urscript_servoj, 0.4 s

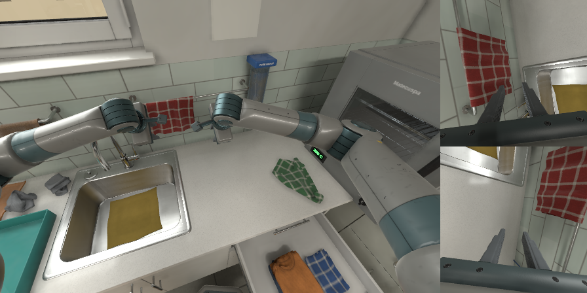R joints 75 16 -77 108 45 -89 -24, 665 57 1212, 56 19 -81, 76 28 59, 42. L joints 66 54 -66 128 41 -91 -8, 647 297 1228, 66 10 -75, -71 -26 -66, 43. Torso joints 941. Base. Head 3 45. Camera 138 7 1668, 70 4 -71, 5 -100 0
servoj([1.3169, 0.2739, -1.3493, 1.8811, 0.7861, -1.5460, -0.4152]) # right
rq_move(171) # right
servoj([1.1590, 0.9419, -1.1471, 2.2265, 0.7191, -1.5943, -0.1374]) # left
rq_move(170) # left
set_torso([0.941])
set_base([0.000, 0.000, 0.0000])
set_head([0.0536, 0.7841])

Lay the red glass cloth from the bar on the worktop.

servoj([1.3947, 0.0975, -1.3296, 1.5805, 0.7481, -1.4410, -0.5042]) # right
servoj([1.2650, 0.9099, -1.1572, 2.0764, 0.7429, -1.6107, -0.2347]) # left
set_base([0.000, 0.000, 0.0002])
